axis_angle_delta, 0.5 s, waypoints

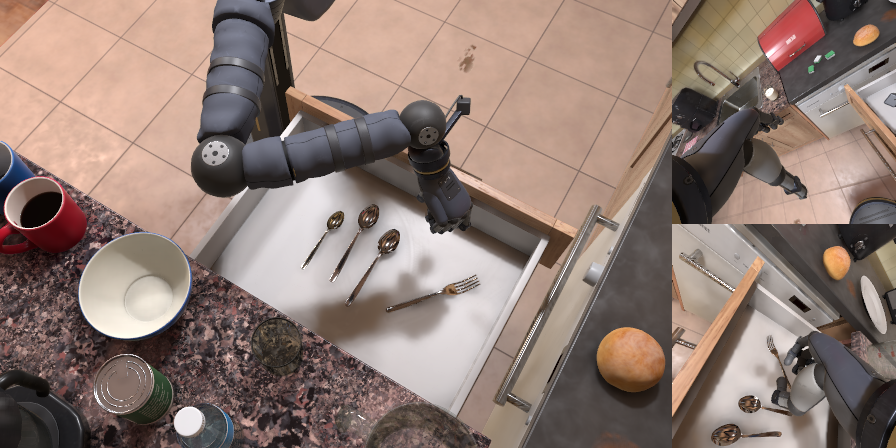R 488 -391 1020, -22 -6 -97, 93 -32 -19, 10, tips 18 29 107, 18 65 108, 6 43 74, -10 40 66, -22 39 60. L 438 -53 1332, 0 0 -100, -100 0 0, 96, tips 15 12 123, 21 -106 124, 4 -106 125, -13 -107 122, -28 -104 102. Camera 563 -901 2063, -20 37 -91, 91 42 -3

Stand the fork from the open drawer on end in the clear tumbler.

right position: 1.1 -11.1 -10.9; rotation: 0.02 -0.42 -0.91 31.6; gripper: 1.0; thumb: 0.0 0.0 0.0; index: 0.0 0.0 0.0; middle: -0.1 0.0 0.0; ring: 0.0 0.0 0.0; little: 0.1 0.0 0.0
left position: 0.0 0.0 0.0
